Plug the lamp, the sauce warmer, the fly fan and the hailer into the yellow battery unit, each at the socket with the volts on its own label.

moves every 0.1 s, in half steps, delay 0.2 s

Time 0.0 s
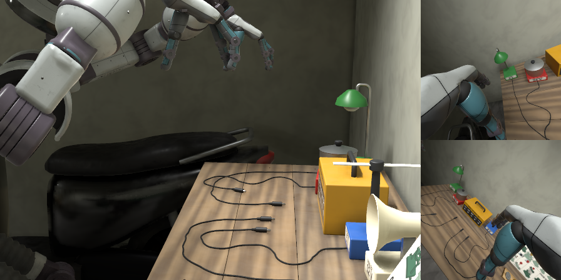C512 R490534587500600500598500521119t521486652i530630654m506630655e409556518 L529553748500600500402500479119t522514652i530370654m506370654e435544825

hold
B499498499
B497494496
B495489493
B493483489
B490477485
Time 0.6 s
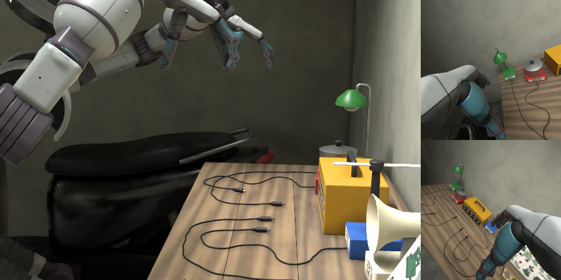C512 R489534584500600499598500520119t521486652i530630654m506630655e407556515 L529553745500600499402499480119t522514652i530370654m506370654e436545822

B488472482
B486469481
B485466479
B484465478
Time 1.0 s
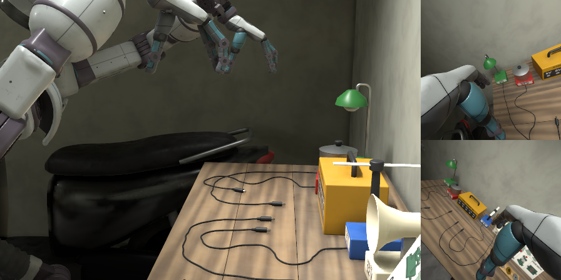C512 R482534564500600500599500515119t521486652i530630654m506630655e396556500 L530553723500600499401499485119t522514652i530370654m506370654e441544805

B483464477
B483464477
B484465477
B486467479
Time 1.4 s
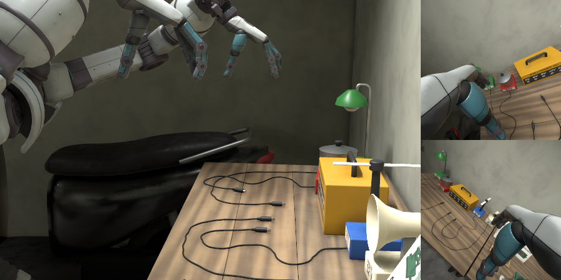C512 R469534539500600500600500509119t521486652i530630654m506630655e380556481 L528553694500600500400499492119t522514652i530370654m506370654e445544782

B487471481
B488475484
B491479487
B493484490
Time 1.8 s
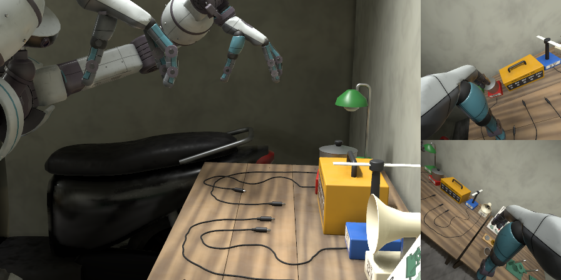C512 R458535518500600500600500503119t521486652i530630654m506630655e365557465 L525553669500600500400500498119t522514652i530370654m506370654e448544762

B496490494
hold
hold
hold
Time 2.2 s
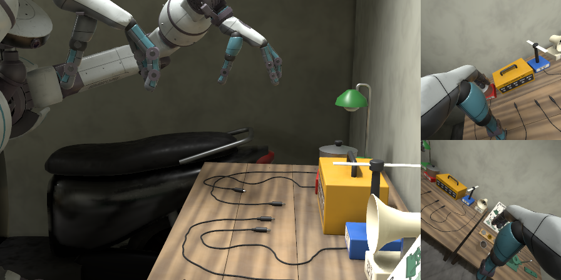C512 R453535510500600500600500501119t521486652i530630654m506630655e360557460 L524553660500600500400500500119t522514652i530370654m506370654e448544755

hold
hold
hold
hold
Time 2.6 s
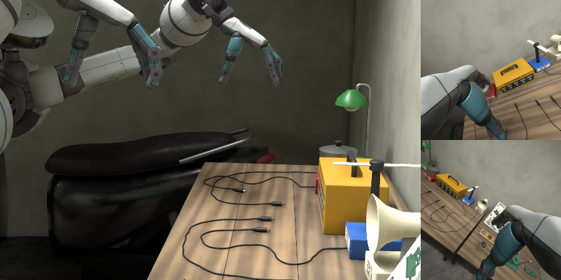C512 R454534512500600500600500501119t521486652i530630654m506630655e360556460 L524553661500600500400500500119t522514652i530370654m506370654e448544756

hold
hold
hold
hold
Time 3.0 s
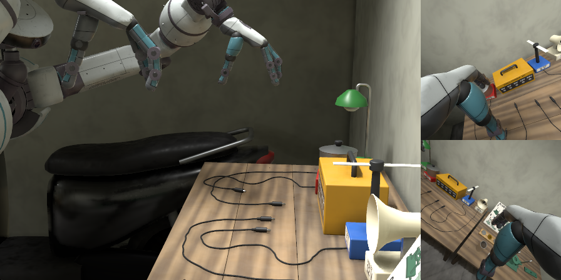C512 R454534512500600500600500501119t521486652i530630654m506630655e360556460 L524553661500600500400500500119t522514652i530370654m506370654e448544756

Lm500501500
Li498500500m500518500
Li495500500m500549485
Li493500499m502565457
Li494500499m503550444
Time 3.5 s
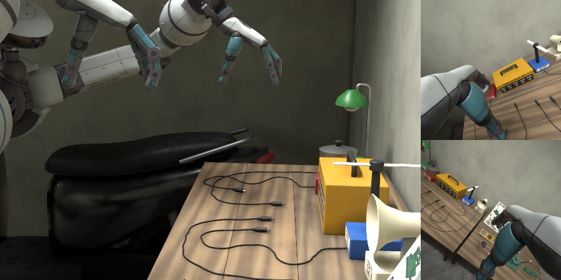C512 R454534511500600500600500501119t521486652i530630654m506630655e360556460 L524553661500600500400500500117t522514652i529370654m506383654e448544756

Lm503522459
hold
Lm500501494
Lm500501498
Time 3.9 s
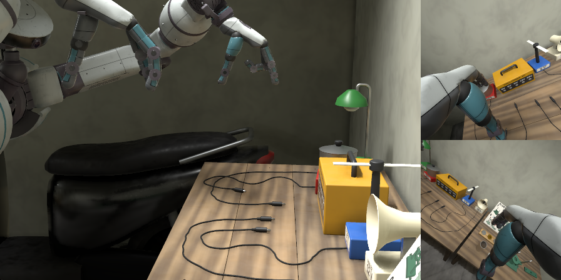C512 R454534511500600500600500501119t521486652i530630654m506630655e360556460 L524553661500600500400500500086t522514652i522371653m509445596e448544756

hold
Li500502501
L501510498500494500500t500496501i500511502
L504528497498486499500t500493502i500514502
L506546497496476498500t500491501i500514501
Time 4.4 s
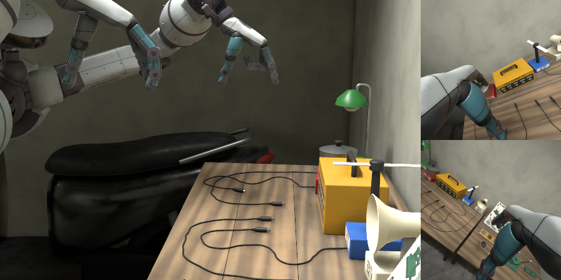C512 R454534511500600500600500501119t521486652i530630654m506630655e360556460 L524553661500600500400500499085t522514652i522372653m509446593e448545755

L508558498497468496500t500490500i500510500
L509566496497464496500t500490500i500510500
L509568496497464496500t500490500i500510495e514520487
L509566496497464496500t500490500i501510489e513518484
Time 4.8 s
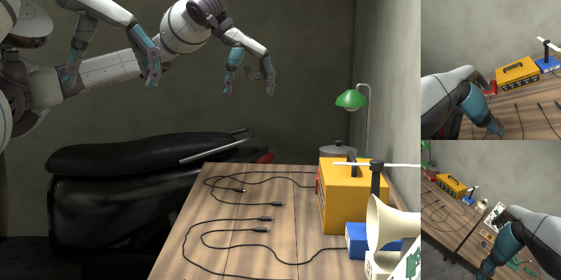C512 R454534512500600500600500501119t521486652i530630654m506630655e360556460 L525564661501600498402501480063t522501653i522390655m509446593e450549754

L509566496497464496500t500490498i502509484e517522482
L507564495497464496500t500490493i502508486e514508483
L506574494496464498500t501490486i502509492e512500482
L510562494497464496500t502490482i501509497e510484481
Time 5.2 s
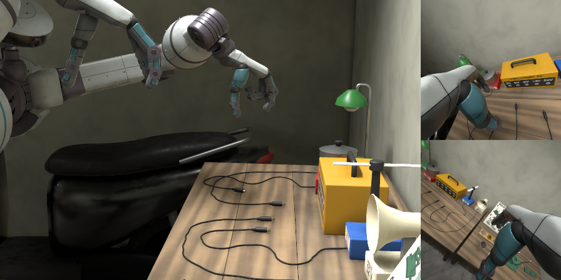C512 R454534512500600500600500501119t521486652i530630654m506630655e360557460 L527578660505600496411502455043t522488652i523405640m509446593e453553751

L507562495497464496500t502491487e510474478
L506570497496464498500t501491494i501505500e513472471
L510562494497464496500t500491498i501505500e511460467
Re498502499 L507568495497464496500t500492500e514466462
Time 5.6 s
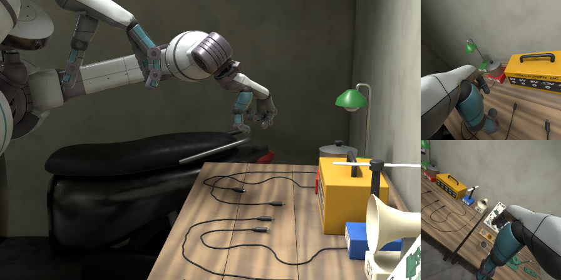C512 R454534511500600500600500501119t521486652i530630654m506630655e360556460 L529592658508600495426503432024t524475634i525415635m509446593e455548746

L507566495496464498500t500497500e516478461
L508564498496464498500t500499500e517484459
L506566497497464496500t500498500e520496459
L507564495497464496500t500500499i500501500e522510459
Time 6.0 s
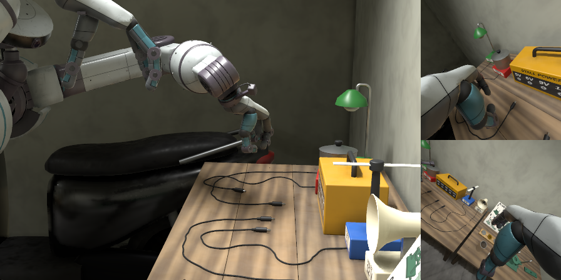C512 R454534511500600500600500501119t521486652i530630654m506630655e360556460 L531604658512599495444502417014t524467634i526419635m509446593e458544740

L507566495496464498500t500497498i500504498m500500497e523530460
L506564497496464498500t500500499i499500500m500500499e521540468
L506560497497468496500t500499501i500498501m500500501e520544472
L504548497499478497500e513532480
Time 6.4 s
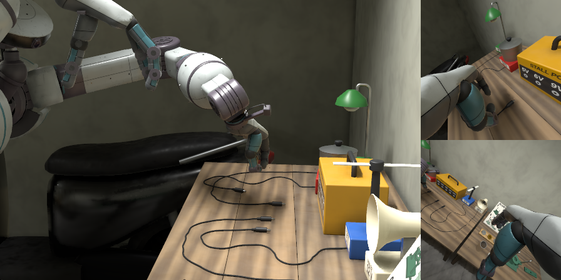C512 R454534511500600500600500501119t521486652i530630654m506630655e360556460 L533620657515599496472500404011t524465632i526422634m509446592e463549730

L501534498500490500500
L503514499
L500508500
hold
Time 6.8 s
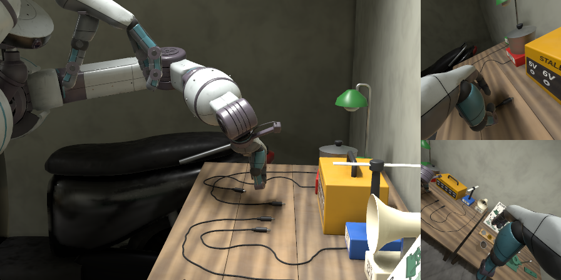C512 R454534511500600500600500501119t521486652i530630654m506630655e360556460 L534629656517599497485500401012t524465633i526419635m509446593e465554727

hold
hold
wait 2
L515510497
L530520495500498500500
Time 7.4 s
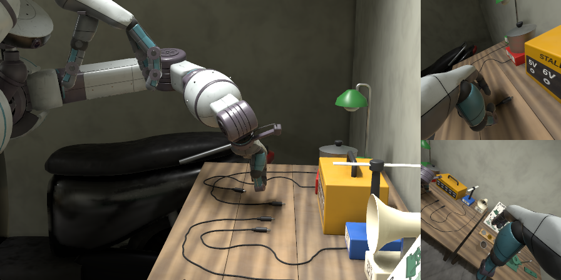C512 R454534511500600500600500501119t521486652i530630654m506630655e360556460 L534630656517599497485500401012t524465633i526419635m509446593e465554727

L538532493
L538536493
L527532496501500498500e508516481
L514522499e504504488
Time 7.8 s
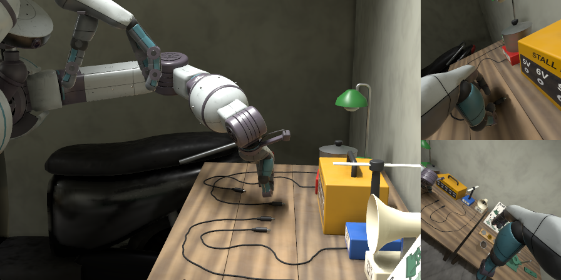C512 R454534511500600500600500501119t521486652i530630654m506630655e360556460 L541636655516599497486500401012t524465633i526419635m509446593e468558722

L505512498e501500494
Le500502500
hold
hold
